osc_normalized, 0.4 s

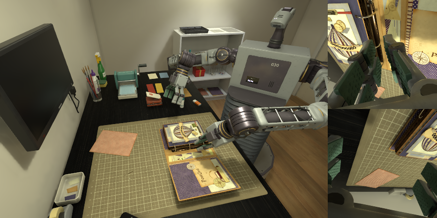R 518 -370 130, 50 -7 -86, 56 78 26, 112. L 677 -115 86, -7 -51 -86, 50 72 -47, 16. Camera 1170 17 626, -67 -45 -59, -56 83 0

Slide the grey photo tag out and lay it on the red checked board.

[0.155, 0.143, 0.009, -0.052, 0.096, -0.056, -0.95, 0.000, 0.000, 0.000, 0.000, 0.000, 0.000, 0.71]
